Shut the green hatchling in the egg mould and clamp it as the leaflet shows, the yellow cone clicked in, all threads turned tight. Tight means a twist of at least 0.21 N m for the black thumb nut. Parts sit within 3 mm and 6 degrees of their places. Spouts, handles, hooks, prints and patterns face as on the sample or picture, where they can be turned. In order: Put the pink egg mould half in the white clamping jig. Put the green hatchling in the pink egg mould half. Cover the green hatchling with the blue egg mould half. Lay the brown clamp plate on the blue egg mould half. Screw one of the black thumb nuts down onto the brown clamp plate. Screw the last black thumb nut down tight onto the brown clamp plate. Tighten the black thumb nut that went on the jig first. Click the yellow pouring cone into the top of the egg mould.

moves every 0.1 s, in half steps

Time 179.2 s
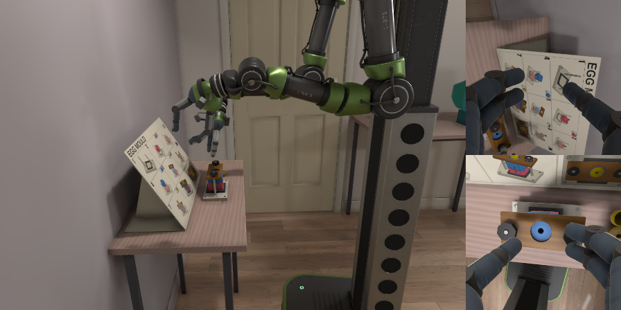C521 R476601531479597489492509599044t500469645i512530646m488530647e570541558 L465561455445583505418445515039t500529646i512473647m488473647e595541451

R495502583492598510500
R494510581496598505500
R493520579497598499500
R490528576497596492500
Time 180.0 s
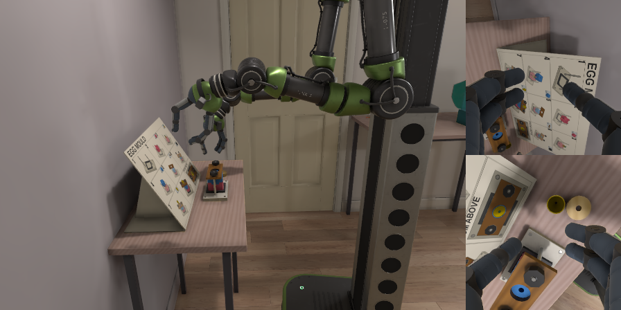C521 R472610556487599506584508553044t500469645i512530646m488530647e581543560 L465561455445583504418445515039t500529646i512473647m488473647e595541451

R491558552485580477500
R494562542484568479500
R497556528488546486500
R498544516
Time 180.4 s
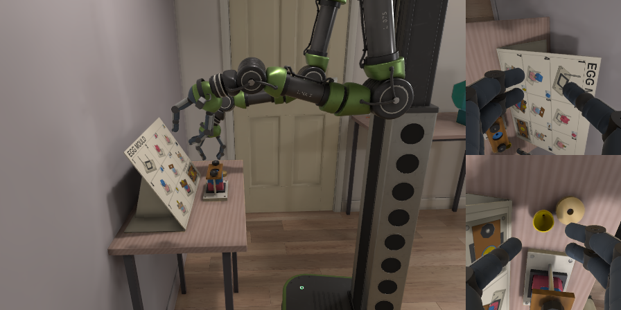C521 R471619563499600500598501520044t500469645i512530646m488530647e573542561 L465561455445583504418445515039t500529646i512473647m488473647e595541451

R501528504
hold
hold
hold
hold
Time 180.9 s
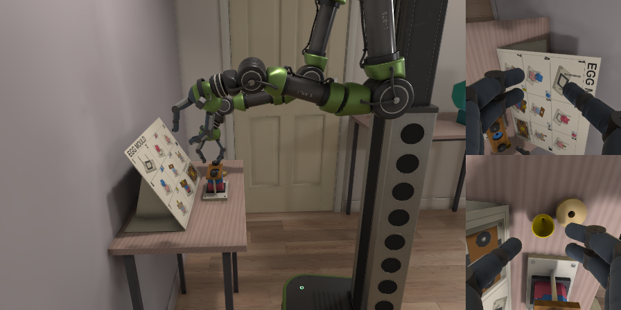C521 R471622563500600500598500518044t500469645i512530646m488530647e572542561 L465561455445583504418445515039t500529646i512473647m488473647e595541451

R503504501500496500500
R501512502500494500500
R501524502500492500500
R501532502500492500500
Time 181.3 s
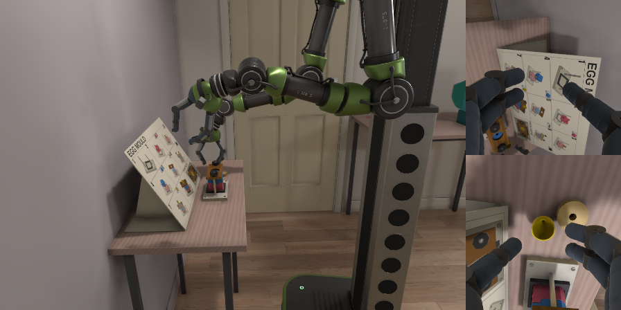C521 R471624563500600500598500521044t500469645i512530646m488530647e571542561 L465561455445583504418445515039t500529646i512473647m488473647e595541451

R503538501
R501538502
R503532501
R503526501t500504500i500496500m500496500
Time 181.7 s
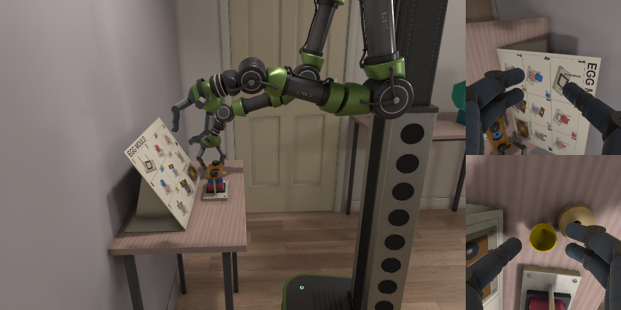C521 R471630563500600500597500523044t500469645i512530646m488530647e568541561 L465561455445583504418445515039t500529646i512473647m488473647e595541451

R503516501t500505500i500495500m500495500
Rt500505500m500495500
Rt500505500i500495500m500495500
R502500499t500505500i500495500m500495500
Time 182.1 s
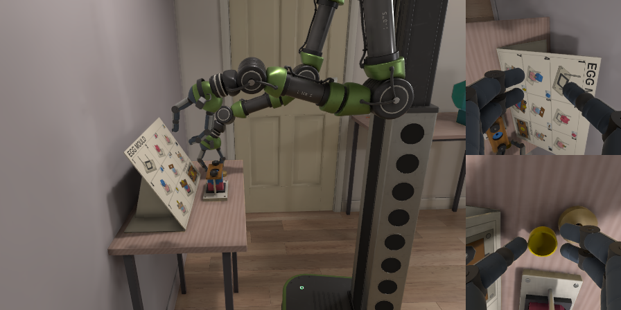C521 R471632563500600500597500523032t500475645i512524646m488524647e567541561 L465561455445583504418445515039t500529646i512473647m488473647e595541451

Rt500505500m500495500
Rt500505500i500496500m500495500
Rt500505500i500496500m500495500
Rt500500499i500496500m500499500
